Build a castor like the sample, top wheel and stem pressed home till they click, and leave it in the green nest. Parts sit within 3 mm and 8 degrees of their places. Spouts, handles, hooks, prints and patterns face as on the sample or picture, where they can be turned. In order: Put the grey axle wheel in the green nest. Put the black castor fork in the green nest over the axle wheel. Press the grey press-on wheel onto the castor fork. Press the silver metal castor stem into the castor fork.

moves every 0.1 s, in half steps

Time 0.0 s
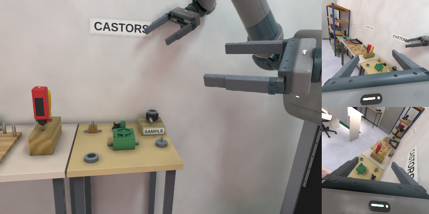C518 R495508488427551455438478576128e545451437 L531516379416511553545460580128e639554294

R502498502 L502498502
Re512488502
Re530466509
Re546446519
Re555438523
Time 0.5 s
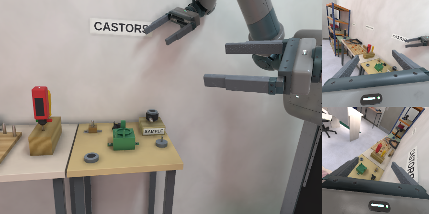C518 R495508488427551455438478575128e549446439 L531516379416511553545459580128e639554294

Re559436529
Re560438533
Re559440537
Re559444541
Re558446545
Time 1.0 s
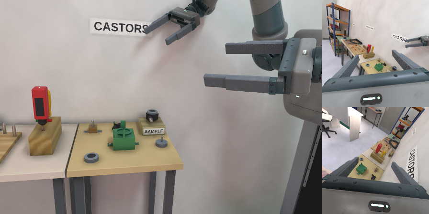C518 R495508488427551455438478575128e561432447 L531516379416511553545459580128e639554294

R502500502e556452545 L503500504498500500460
R498502486501496494500e540470524 L507520515493504497460
R490506467502492486500e521494492 L511546531485508494460
R482510440502484477500e506516461 L518574548476512492477
R476514417503480471500e499526445 L524596559468514489500
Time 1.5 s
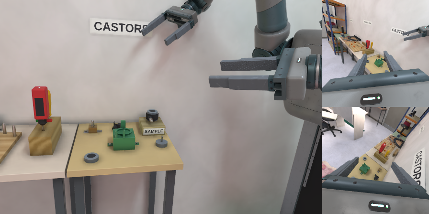C518 R493510481434557451432483571128e569426451 L533525385419518555547466581065e639554294

R474514403505478467500e504524449 L527608566463516486500
R475512401507476466500e505522455 L530612570463518486500
R475508401507476468500e510510472 L532612572461518486500
R475506401509478470500e510504486 L530612570461518486500
R475502397510478474500e509500492 L530612568461518484500
